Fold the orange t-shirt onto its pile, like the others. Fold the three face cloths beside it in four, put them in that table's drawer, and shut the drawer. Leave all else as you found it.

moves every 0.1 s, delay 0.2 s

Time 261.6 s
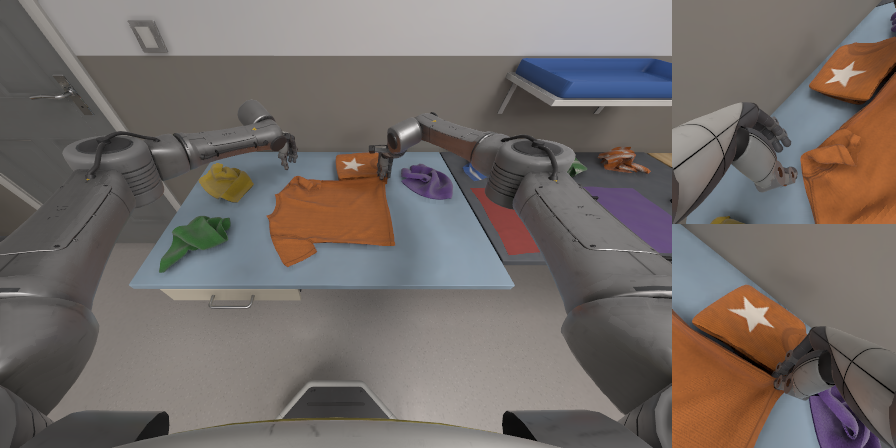C548 R547633425500600494500506600000t518546634i526556636m505554635r489551631e585561326 L460620427501600502469503405033t515474634i525424635m507424635r488424632e408559323 E500548

Rt505539478 L518511489506515497500
Rt505539478 L515513490506515496500
R500499498t505539477 L513514492505515496500
Rt505539477 L511515493505514496500
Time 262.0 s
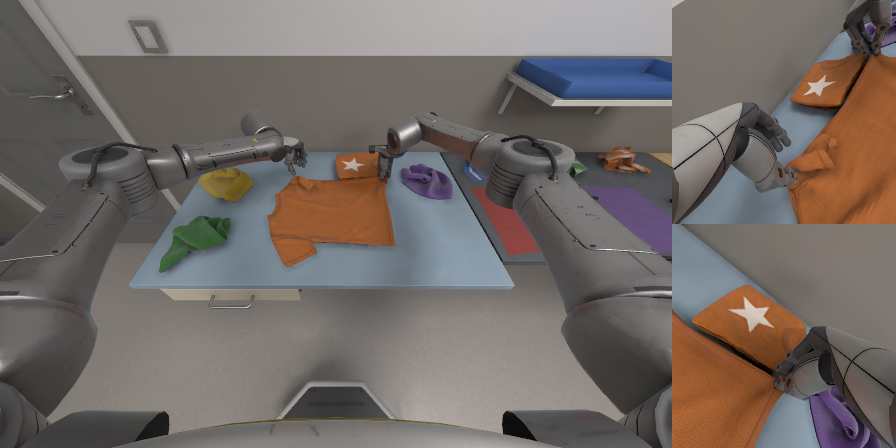C548 R547633425501600494500506600000t518546634i526556636m505554635r489551631e585561326 L468625423506599510450512414034t515474634i525424635m507424635r488424632e405564322 E500548

Rt505539478 L509516494505513497500
Rt505539478 L506518494504510497500
Rt505539478 L504520496503506497500e508514500
Rt505539477 L503520496502503498500
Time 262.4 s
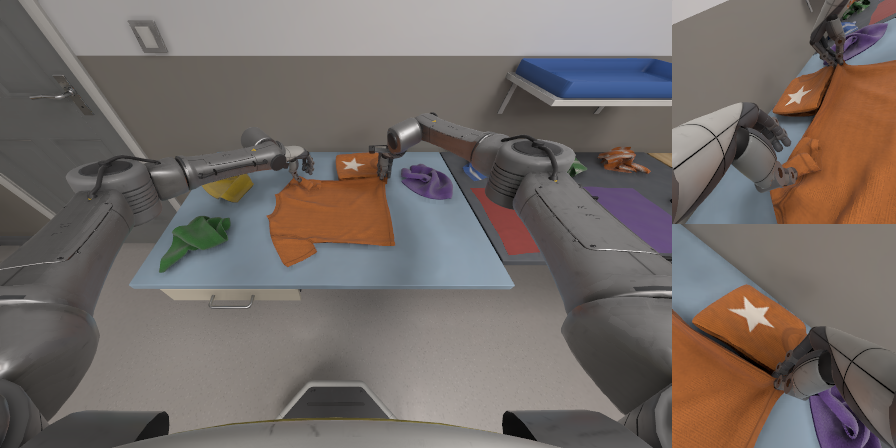C548 R547633425501600494500506600000t518546634i526556636m505554635r489551631e585561326 L473632421514598515435520427034t515474634i525424635m507424635r488424632e406569321 E500548

Rt505539477 L502517497
Rt505539478 L501510497501501499500
Rt505539478
Rt505539478 L500499498
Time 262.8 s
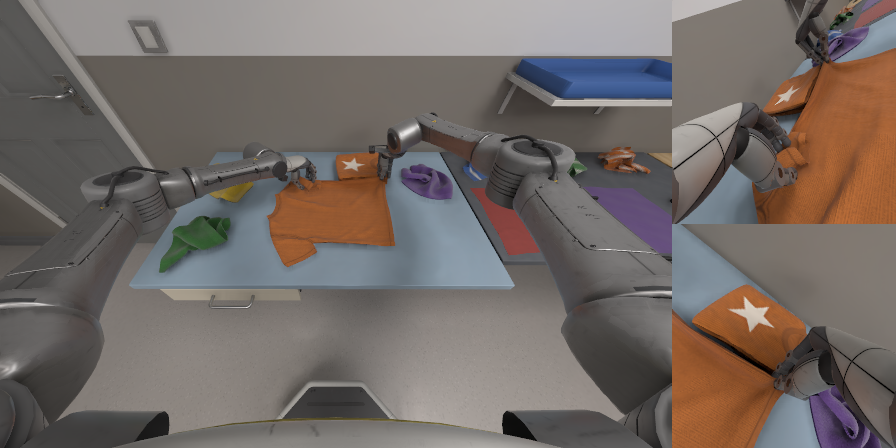C548 R547633425501600494500506600000t518546634i526556636m505554635r489551631e585561326 L474639421517597516432523430034t515474634i525424635m507424635r488424632e407573320 E500548

Rt505539477
Rt505539477
Rt505539478
Rt505539478
Rt505539478
Rt505539477
Rt505539477
Rt505539478
Rt505539478 L500498497
Rt505539478
Rt505539477
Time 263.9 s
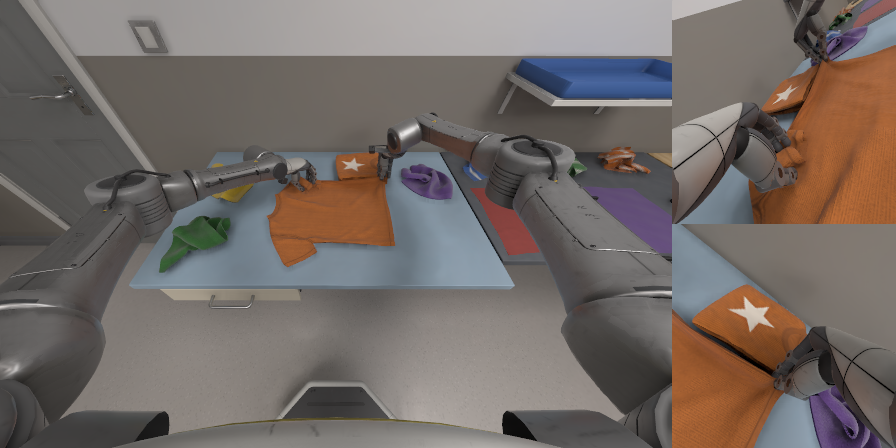C548 R547633425501600494500506600000t518546634i526556636m505554635r489551631e585561326 L474640421518597517432524431034t515474634i525424635m507424635r488424632e407574320 E500548

Rt505539477
Rt505539478 Lt500498500i500502500m500501500r500503499
Rt505539478 L500500497t501496500i500505500m500504500r500506499
Rt505539478 L499500497i500505500
Rt505539477 Lt501496500i500505500m500504500r500505500
Rt505539477 Li500505500m500504500r500504500
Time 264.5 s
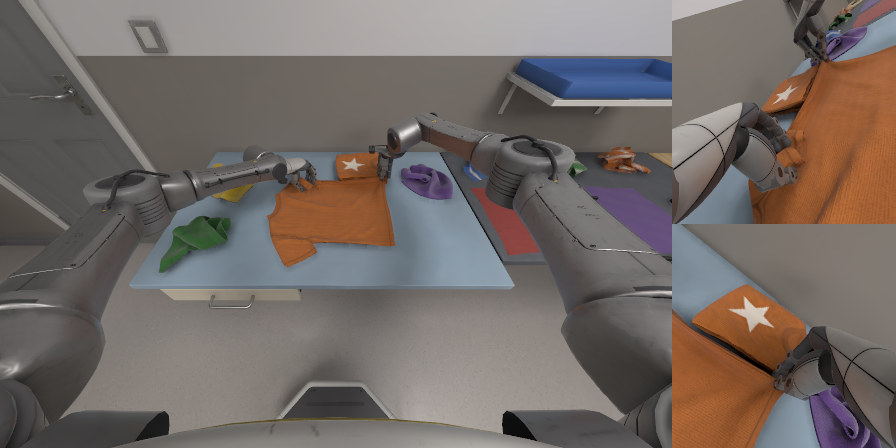C548 R547633425501600494500506600000t518546634i526556636m505554635r489551631e585561326 L474640420518597517432524431031t515473634i525426635m507425635r489427631e407574320 E500548

Rt505539478 Lt500497500i500505500m500504500r500504500
Rt505539478 Lt500497500i500505500m500504500r500504500
Rt505539478 Lt500497500i500506500m500504500r500504500
Rt505539477 Lt500497501i500506500m500504501r500504500
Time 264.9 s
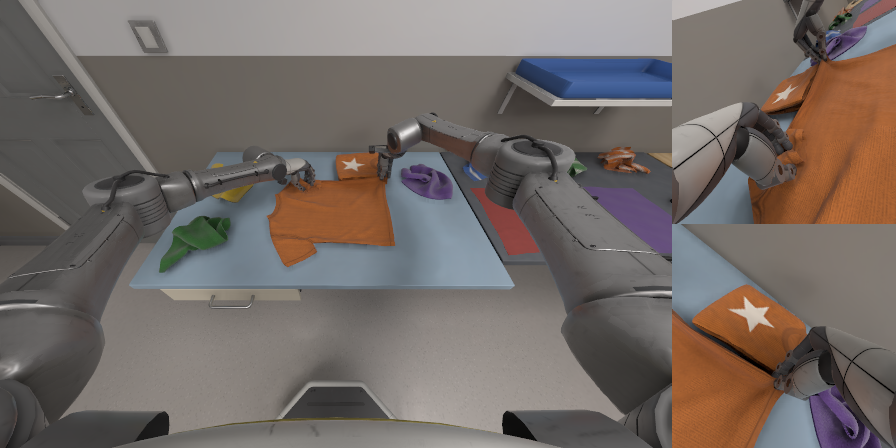C548 R547633425501600494500506600000t518546634i526556636m505554635r489551631e585561326 L473641420518597517432524431021t515469634i525433636m506430635r489433631e407574320 E500548

Rt505539477 Lt501497500i500506499m500504500r500504500
Rt505539478 Lt501496500i500506500m500505500r500504500
Rt505539478 Lt501495500i500505500m500506500r500504500
Rt505539478 Li500505500m500505500r500504500
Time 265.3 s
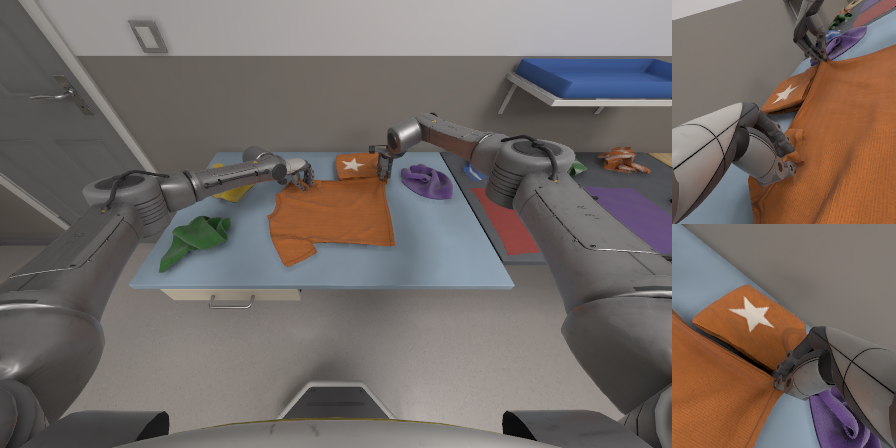C548 R547633425501600494500506600000t518546634i526556636m505554635r489551631e585561326 L473641420518597517432524431012t516465635i525440636m506435636r489438631e407574320 E500548

Rt505539477 Lt501496500i500506499m500505500r500505500
Rt505539477 Lt501495500i500505499m500506500r500505500
Rt505539478 Lt501494500r500505500
Rt505539478 Lt501493500m500506500r500504500
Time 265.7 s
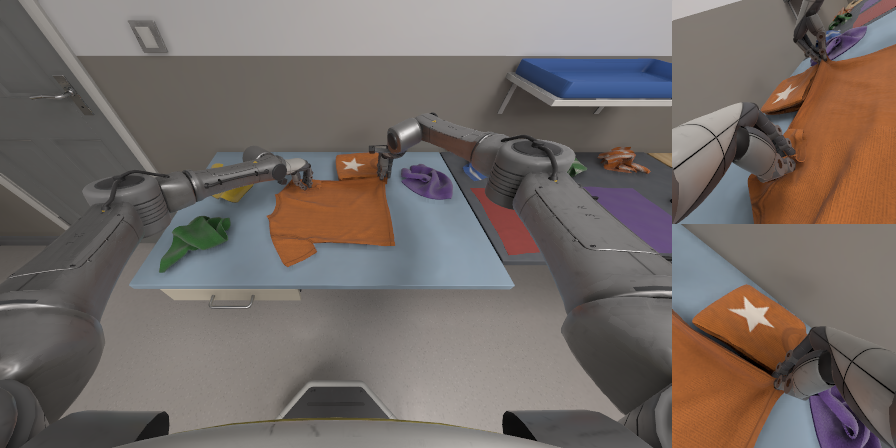C548 R547633425501600494500506600000t518546634i526556636m505554635r489551631e585561326 L474641420518597517432524431002t517461635i525445636m506441636r489443631e407574320 E500548

Rt505539478 Lt501488497i498507498m500504498
Rt505539477 Lt504471488i495516493m499510495
Rt505539477 Lt506457478i493524488m499514492
Rt505539478 Lt507454475i492526487m498515492
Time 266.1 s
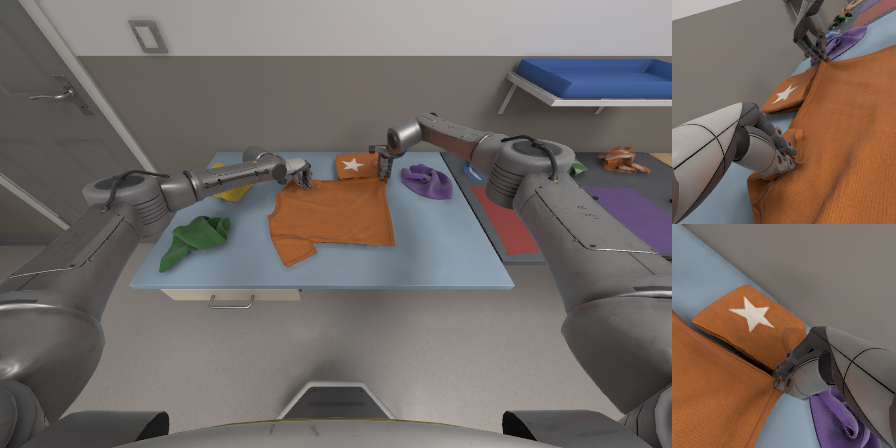C548 R547633425501600494500506600000t518546634i526556636m505554635r489551631e585561326 L474641420518597517432524431000t517460636i526445636m507445637r489448631e407574320 E500548

Rt505539478 Lt506455475i492527486
Rt505539478 Lt506456475
Rt505539477 Lt506456476
Rt505539477 Lt506456476
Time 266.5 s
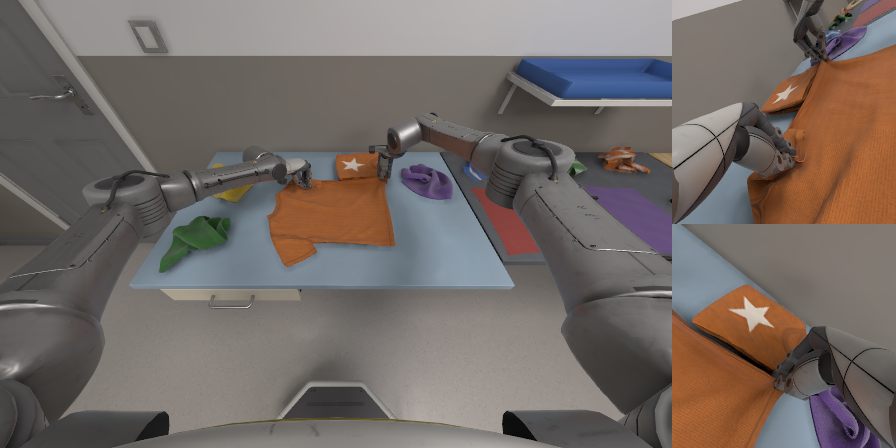C548 R547633425501600494500506600000t518546634i526556636m505554635r489551631e585561326 L474641420518597517432524431000t517458635i526445636m508448635r489449631e407574320 E500548

Rt505539478 Lt506456476
Rt505539478 L500498497500499501500t506456476
Rt505539478 L500495497500498501500t506456476
Rt505539477 L500491497499497501500t506456476
Rt505539477 L499487496499495502500t506456476
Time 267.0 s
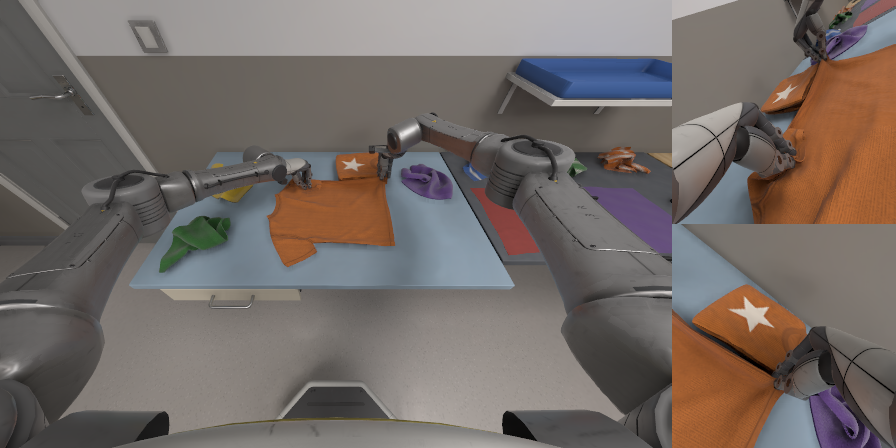C548 R547633425501600494500506600000t518546634i526556636m505554635r489551631e585561326 L473640420517597517433524430000t517458635i526445636m509448636r489448631e406574320 E500548

Rt505539478 L499484496499494502500t506456476
Rt505539478 L499483496499494502500t506456476
Rt505539478 L499483496498493501500t506456476
Rt505539477 L499484496498493501500t506456476
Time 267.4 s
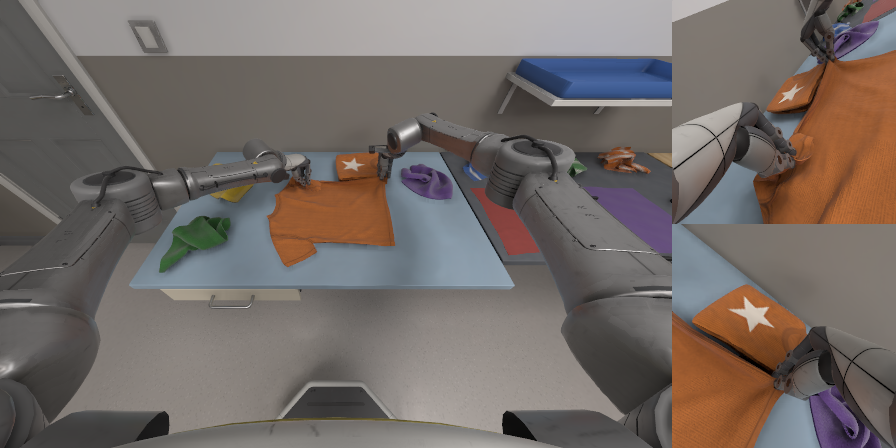C548 R547633425501600494500506600000t518546634i526556636m505554635r489551631e585561326 L473634419512598516438521424000t517458635i526445636m509448636r489448631e404571319 E500548

Rt505539477 L499484497499493501500t506456476
Rt505539478 L500483497499493501500t506456476
Rt505539478 L500484497499493500500t506456476e501493502
Rt505539478 L499487498499495500500t506456476
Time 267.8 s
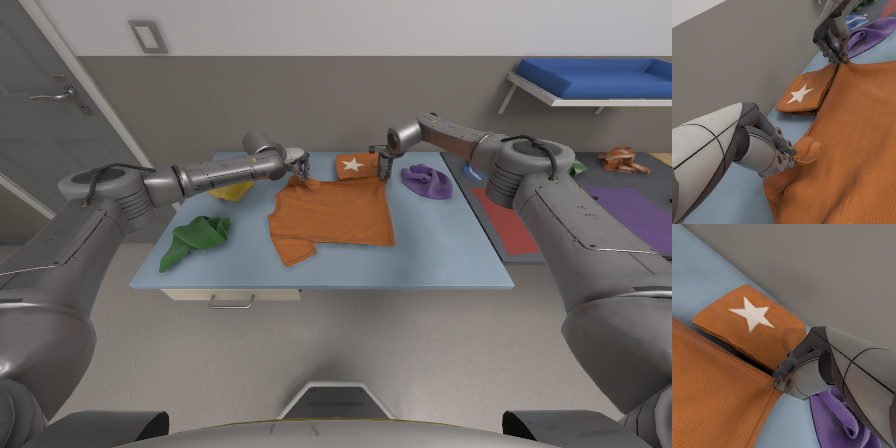C548 R547633425501600494500506600000t518546634i526556636m505554635r489551631e585561326 L472629419510598515445518419000t517458635i526446636m509448636r489448631e402570319 E500548

Rt505539477 L499490498500497501500t506456476
Rt505539477 L500494498500498501500t506456476
Rt505539478 Lt506456476
Rt505539478 Lt506456476
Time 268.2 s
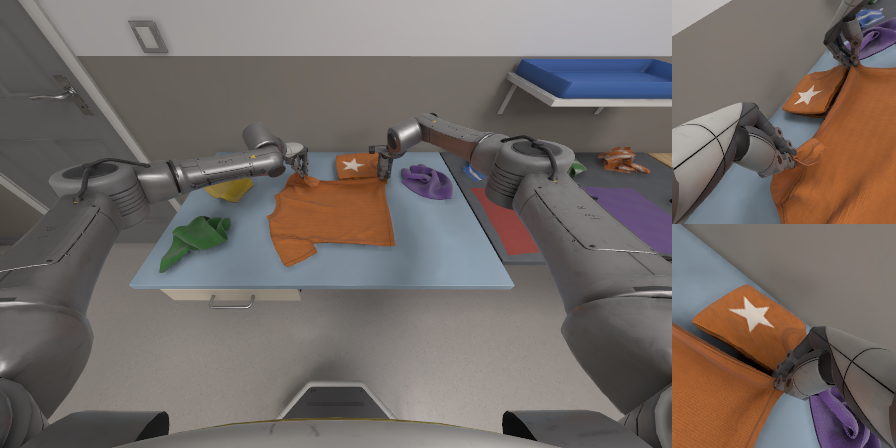C548 R547633425501600494500506600000t518546634i526556636m505554635r489551631e585561326 L472624418508599515451517415000t517458635i526446636m509448636r489448631e401567319 E500548

Rt505539478 Lt506456476
Rt505539477 Lt506456476
Rt505539477 Lt506456476
Rt505539478 Lt506456476
Rt505539478 Lt506456476
Rt505539478 L500500499t506456476
Rt505539477 Lt506456476
Rt505539477 Lt506456476
Rt505539478 L501499499t506456476
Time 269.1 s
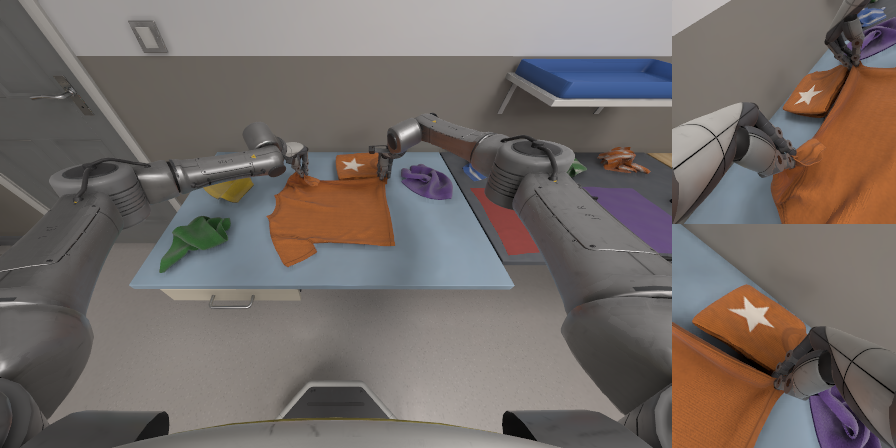C548 R547633425501600494500506600000t518546634i526556636m505554635r489551631e585561326 L472624418508599515451517415000t517458635i526446636m509448636r489448631e401567319 E500548

Rt505539478 Lt506456476
Rt505539478 Lt506456476
Rt505539477 Lt506456476
Rt505539477 Lt506456476
Rt505539478 Lt506456476
Rt505539478 Lt506456476
R500497496501500500500t505539478 L499495497500501501500t506456476
R500496492503500500500t505539477 L499491494500503502500t506456476
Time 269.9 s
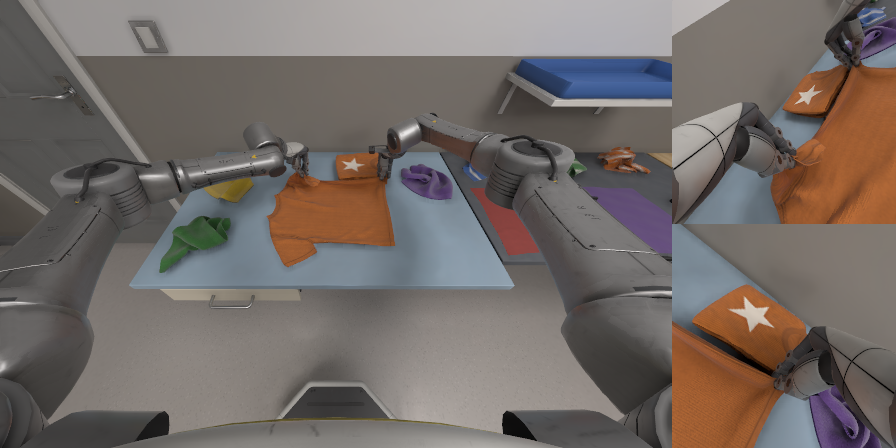C548 R547633425501600494500506600000t518546634i526556636m505554635r489551631e585561326 L472624418508599515451517415000t517458635i526446636m509448636r489448631e401567319 E500548

R500495488505501500500t505539477 L499487491500505503500t506456476
R500494485506501501500t505539478 L498484489500506504500t506456476
R500495485506500501500t505539478 L498485488499506505500t506456476
R499496485506500500500t505539478 L499489486499507505500t506456476
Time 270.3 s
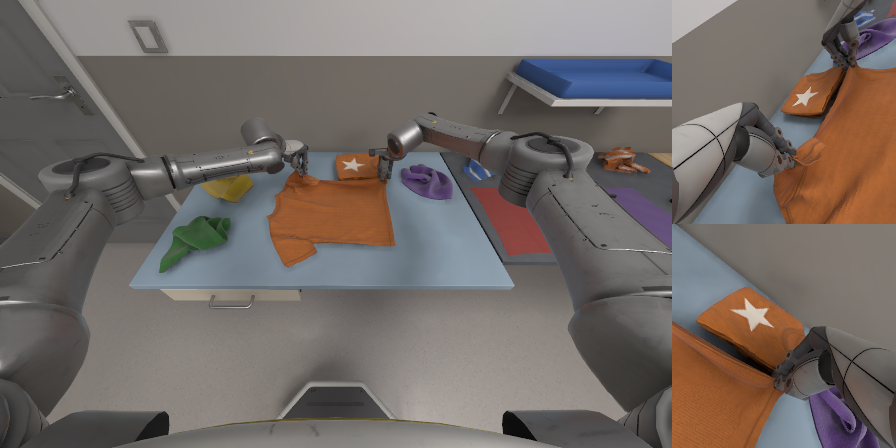C548 R547632421500600501501499600000t518546634i526556636m505554635r489551631e592558324 L471620416505599515445515418000t517458635i526446636m509448636r489448631e399563319 E500548

R499498485505500500500t505539478 L498494486501507504500t506456476
R499499485504500500500t505539478 L498498484503506503500t506456476
R500500486503500500500t505539478 L498502482503506502500t506456476
R499500486503500500500t505539477 L498503481504506501500t506456476
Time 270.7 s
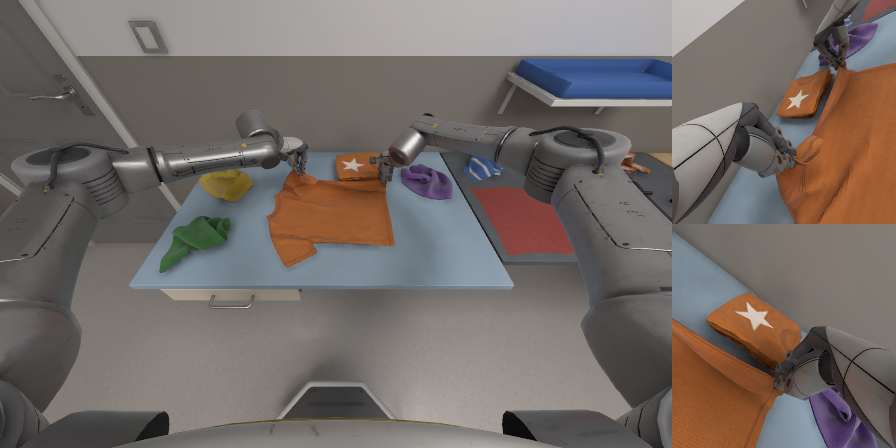C548 R546631416500600509501491600000t518546634i526555636m505554635r489551631e599554322 L470617410500599516436512424000t517458635i526446636m509447636r489448631e395559317 E500548

R500501487503500500500t505539477 L498504481504506501500t506456476
R500501487502500500500t505539478 L499505480504506501500t506456476
R500501488502500500500t505539478 L499505481504506501500t506456476
R500501489503500500500t505539478 L499507482504506501500t506456476
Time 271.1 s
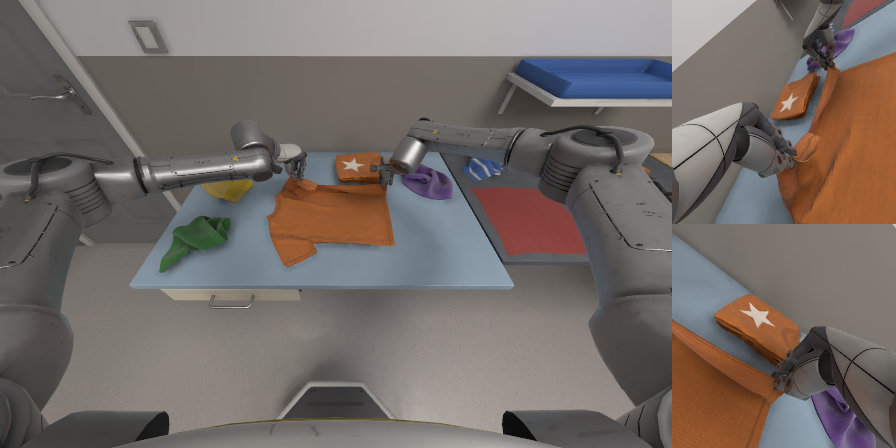C548 R546632411500599513501487599000t518546634i526555636m505554635r489551631e603553320 L470619403500598522430516431000t517458635i526446636m509447636r489448631e389562313 E500548

R499502489503500500500t505539477 L499507483504505501500t506456476
R500502490502500500500t505539477 L499508484504505501500t506456476
R500502490502500500500t505539477 L500509484504504501500t506456476
R499502491503500500500t505539478 L500510485504504501500t506456476
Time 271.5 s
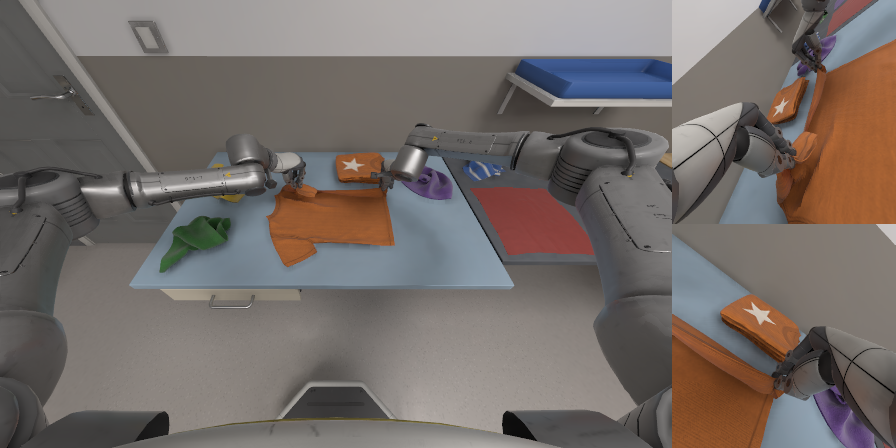C548 R546633407500599517501483599000t518546634i526555636m505554635r489551631e606553319 L469622397500596527425518437000t517458635i526446636m509447636r489448631e385564310 E500548

R499503491t505539478 L499512485503504502500t506456476
R500503491502500500500t505539477 L499513486503504502500t506456476
R500504491502500500500t505539477 L500513486504504501500t506456476
R500504492503500500500t505539477 L500513486504504501500t506456476
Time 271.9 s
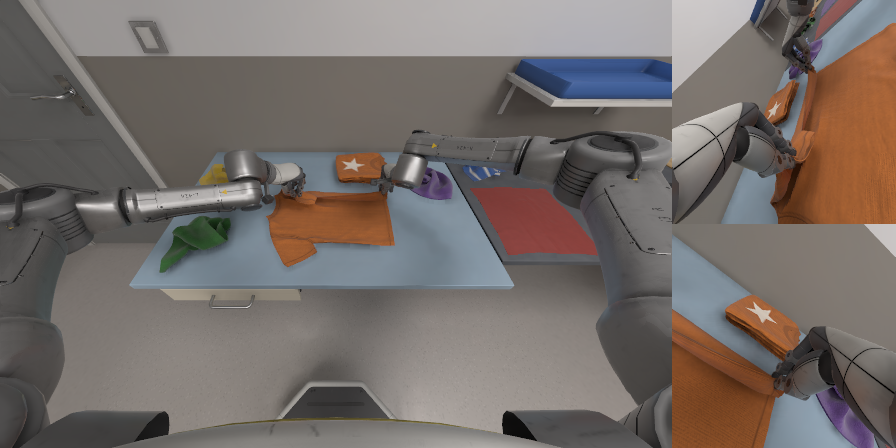C548 R546634404500598520501480598000t518546634i526555636m505554635r489551631e608554318 L469626391500595533421520442000t517458635i526446636m509447636r489448631e381569306 E500548

R500505492t505539477 L500512487504504501500t506456476
R500505492502500500500t505539477 L500512488503503501500t506456476
R500506492502500500500t505539477 L499514489503503501500t506456476
R500507493502500500500t505539477 L500514489503503501500t506456476
